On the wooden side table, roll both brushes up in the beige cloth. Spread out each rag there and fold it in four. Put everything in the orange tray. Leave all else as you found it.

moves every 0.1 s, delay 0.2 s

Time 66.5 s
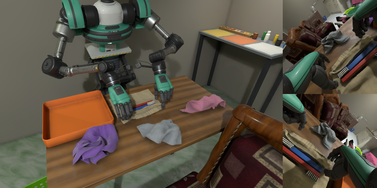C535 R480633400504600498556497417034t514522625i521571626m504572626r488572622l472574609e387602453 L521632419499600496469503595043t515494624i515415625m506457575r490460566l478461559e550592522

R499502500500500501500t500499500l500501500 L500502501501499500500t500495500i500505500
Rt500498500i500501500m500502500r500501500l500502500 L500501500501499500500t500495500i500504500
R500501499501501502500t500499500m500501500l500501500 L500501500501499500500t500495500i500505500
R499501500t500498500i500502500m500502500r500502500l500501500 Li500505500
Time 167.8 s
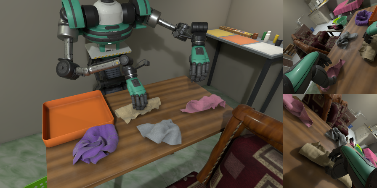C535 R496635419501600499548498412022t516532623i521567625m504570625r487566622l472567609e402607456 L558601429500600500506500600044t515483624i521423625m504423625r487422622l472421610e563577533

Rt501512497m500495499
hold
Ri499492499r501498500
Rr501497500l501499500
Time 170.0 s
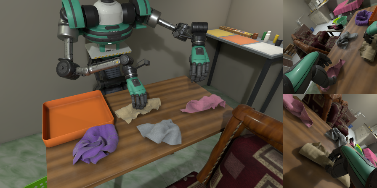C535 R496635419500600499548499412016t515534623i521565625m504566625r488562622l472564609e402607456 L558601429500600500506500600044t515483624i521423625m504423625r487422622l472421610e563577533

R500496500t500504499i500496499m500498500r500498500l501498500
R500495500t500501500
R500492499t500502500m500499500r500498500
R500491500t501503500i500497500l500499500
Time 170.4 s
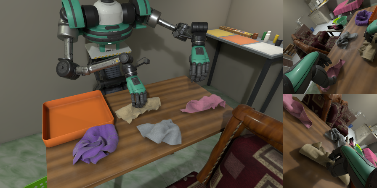C535 R496632419500600500548500412003t516542621i521559624m504562624r488561622l473562609e403606455 L558601428500600500506500600044t515483624i521423625m504423625r487422622l472421610e563577533

R499490500t501505499i500497500m500498500
R499489500t501506498i500496499m500497500r500498500l500498500
R499487500t501507497i499494498m500497499l500498500
R499486500t501509497i499493498m500497499r500498500l500498500
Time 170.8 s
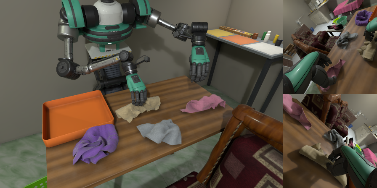C535 R496629419500600500548499412001t516544621i521558624m504561624r488559622l473561609e403606455 L558601428500600500506500600044t515483624i521423625m504423625r487422622l472421610e563577533

R499485500m500497499
R499486499t501509496r500499500l500499500
R499486499t501510496i500491497m500497499r500498500l500498500
R498487499
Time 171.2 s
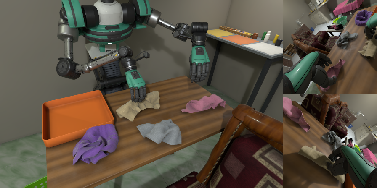C535 R496623419500600500548499412000t516544621i520558625m504559624r488557622l473559609e404604453 L558601428500600500506500600044t515483624i521423625m504423625r487422622l472421610e563577533

R499487500
R499489500m500497499
R499492500
Rt501510496
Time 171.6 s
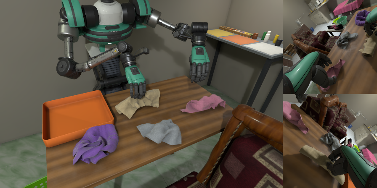C535 R495618418500600500548500412000t516545621i521558625m504558624r488555622l473557609e405603452 L558601428500600500506500600044t515483624i521423625m504423625r487422622l472421610e563577533

R500498500
hold
hold
Rm500497499
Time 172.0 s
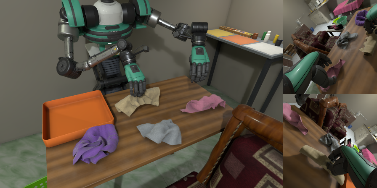C535 R495617418500600500548500412000t516545621i521559625m504558624r488555622l473557609e405603452 L558601428500600500506500600044t515483624i521423625m504423625r487422622l472421610e563577533

Ri499490497
Rr500499500
Rt501511496l500499500
Rm501497499
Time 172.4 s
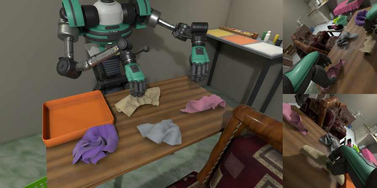C535 R495617418500600500548500412000t516544622i521558625m504558624r488555622l473557609e405603452 L558601428500600500506500600044t515483624i521423625m504423625r487422622l472421610e563577533

hold
Rt501512495i500489496m500496499r500499500l500499500
Rm500496499
hold
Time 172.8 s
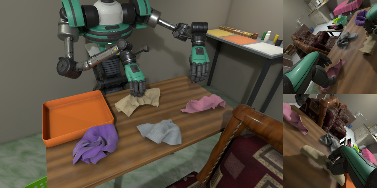C535 R495617418500600500548500412000t516545622i521558625m504558624r488554622l473556609e405603452 L558601428500600500506500600044t515483624i521423625m504423625r487422622l472421610e563577533

hold
hold
Rm500496498
R499499500
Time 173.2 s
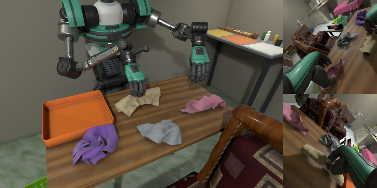C535 R495617418500600500548500412000t516545622i521558625m504557625r488553622l472555609e405603452 L558601428500600500506500600044t515483624i521423625m504423625r487422622l472421610e563577533

R497492500501500502500
R495484499503501504500
R492477499504501505500
R489475499505501505500e507486489
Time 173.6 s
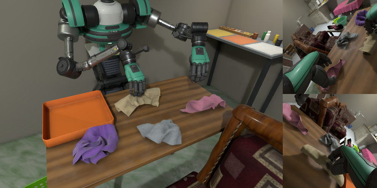C535 R494615418499600501548501412000t516545622i521558625m504557624r488553622l472555609e407601451 L558601428500600500506500600044t515483624i521423625m504423625r487422622l472421610e563577533

R487478498506501506500
R485483498506501506500
R483490498506501505500
R479494498506501505500
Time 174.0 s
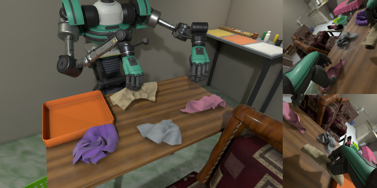C535 R489606418491599508546511412000t516545622i521558625m504557624r488553622l472555609e409596447 L558601428500600500506500600044t515483624i521423625m504423625r487422622l472421610e563577533

R475497498506501505500
R472497498506501504500e482494494
R469498497506501504500e474488490
R467498497507501504500e468483488
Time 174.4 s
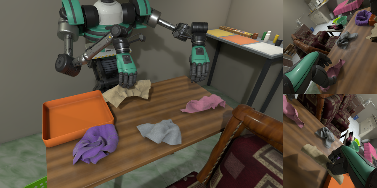C535 R480604417485597516544521413000t516544622i521558625m504557624r488553622l472555609e405595445 L558601428500600500506500600044t515483624i521423625m504423625r487422622l472421610e563577533

R465499498507501504500e465482489
R463498498507502504500e463480491
R462499498507502504500e462479494
R461498499507501504500e462477496
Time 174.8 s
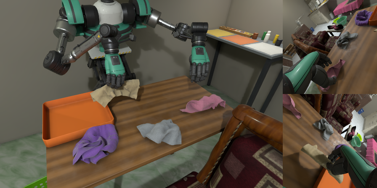C535 R469603417481595524542530414000t516544622i521558625m504557624r488553622l472555609e394590442 L558601428500600500506500600044t515483624i521423625m504423625r487422622l472421610e563577533

R462499500507501504500e463476498
R463499500507501504500e465475500
R464499500508501504500e467475502
R465499500508501504500e470475504
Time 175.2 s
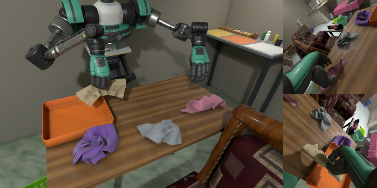C535 R451603417475591534538541417000t516544622i521558625m504557624r488553622l472555609e375579441 L558601428500600500506500600044t515483624i521423625m504423625r487422622l472421610e563577533

R465501502508502505500e471475506
R465502503509502505500e476480507
R464504504510502506500e479488509
R463505504510501506500
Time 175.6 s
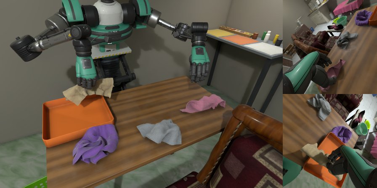C535 R437603417471585544533553422000t516544622i521558625m504557624r488553622l472555609e363569443 L558601428500600500506500600044t515483624i521423625m504423625r487422622l472421610e563577533

R464506505510501506500
R468507505509501505500
R476507505507501504500
R484508504505501503500
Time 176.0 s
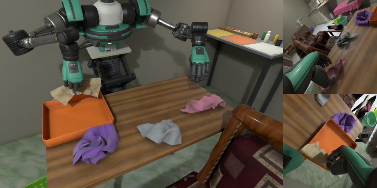C535 R422605420466575556527565429000t516544622i521558625m504557624r488553622l472555609e356567447 L558601428500600500506500600044t515483624i521423625m504423625r487422622l472421610e563577533

R491511503
R496515503
R499518502
R499520502
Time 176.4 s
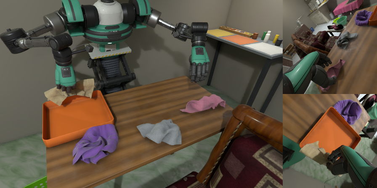C535 R416609421464570561524570433000t516544622i521558625m504557624r488553622l472555609e353567449 L558601428500600500506500600044t515483624i521423625m504423625r487422622l472421610e563577533

R499520501
R499517501
R500510500
hold
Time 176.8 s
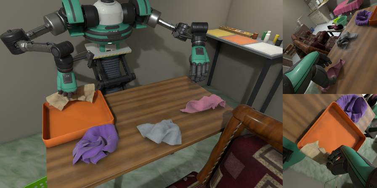C535 R415617422464570561524570433000t516544622i521558625m504557624r488553622l472555609e353568450 L558601428500600500506500600044t515483624i521423625m504423625r487422622l472421610e563577533

hold
hold
hold
hold
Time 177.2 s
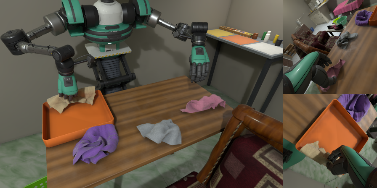C535 R415619422464571561524570433000t516544622i521558625m504557624r488553622l472555609e353568451 L558601428500600500506500600044t515483624i521423625m504423625r487422622l472421610e563577533

hold
R501501500
R501503499
R502504498500499500500
R502505497
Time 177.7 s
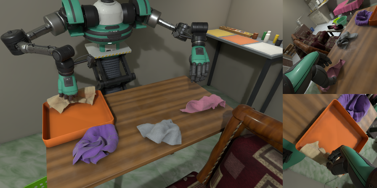C535 R416619422464571561524570433000t516544622i521558625m504557624r488553622l472555609e353569450 L558601428500600500506500600044t515483624i521423625m504423625r487422622l472421610e563577533

R502505496
R502504496
R503503495
R503502494
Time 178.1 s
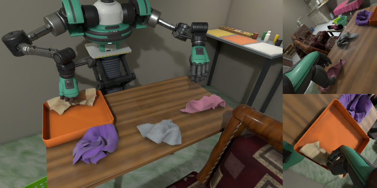C535 R417621420463571561525570433000t516544622i521558625m504557624r488553622l472555609e354570450 L558601428500600500506500600044t515483624i521423625m504423625r487422622l472421610e563577533

R504502492
R504502491
R505502490499500499500
R505501490
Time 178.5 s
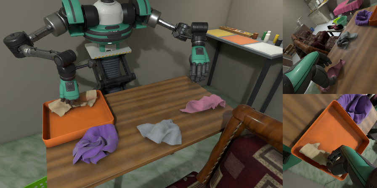C535 R418623417463571561525570433000t516544622i521558625m504557624r488553622l472555609e357571448 L558601428500600500506500600044t515483624i521423625m504423625r487422622l472421610e563577533

R505501489
R505501489499500499500
R505501489
R505501488499500499500
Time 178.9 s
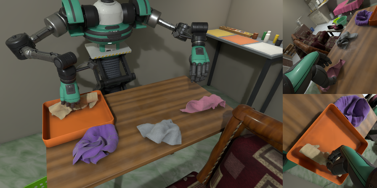C535 R420623413464572560526569433000t516544622i521558625m504557624r488553622l472555609e360573447 L558601428500600500506500600044t515483624i521423625m504423625r487422622l472421610e563577533

R505501489499500499500
R505501490
R505500490499500499500
R505501489498500499500
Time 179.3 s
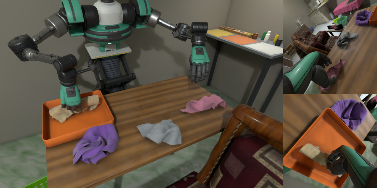C535 R422624409465573559527568432000t516544622i521558625m504557624r488553622l472555609e362574445 L558601428500600500506500600044t515483624i521423625m504423625r487422622l472421610e563577533

R505501489497500498500
R505501489497500498500
R505500490497499498500
R505500489497499498500
